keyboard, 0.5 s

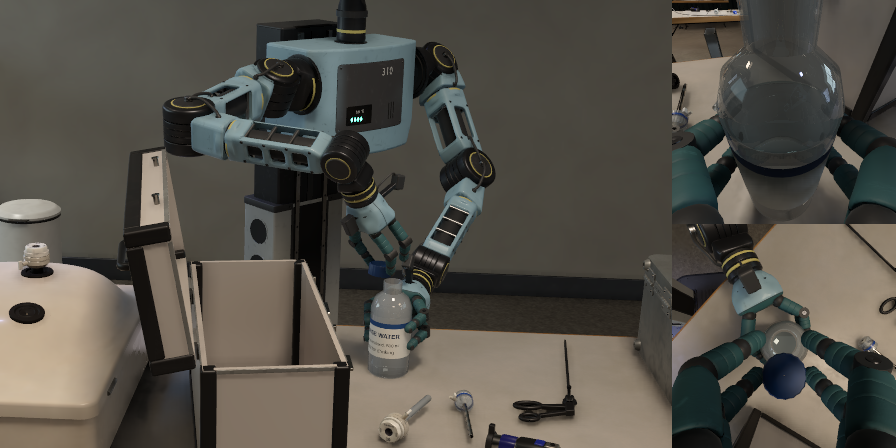R 111 605 1861, 37 88 30, 63 0 -77, 28, tips 19 -22 131, 19 22 131, -19 25 132, -19 -25 132. L 121 745 1869, -38 27 -88, -92 0 39, 62, tips 19 37 131, 19 -41 131, -19 -42 131, -19 39 131. Camera 824, 1 28 96, 100 -4 0

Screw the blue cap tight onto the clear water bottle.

R> d25 f14 w20 k5 j5 L> x15
